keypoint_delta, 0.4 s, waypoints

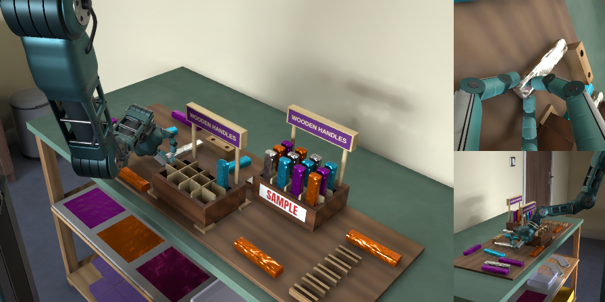R -151 794 1200, 51 72 48, 86 -35 -38, 23, tips 0 -23 152, 10 6 150, -20 12 152. Base. Camera 834, 1 55 84, 100 -2 0

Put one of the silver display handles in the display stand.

R501474500514494493484506507t500511495i491495495m514492493 B500500500
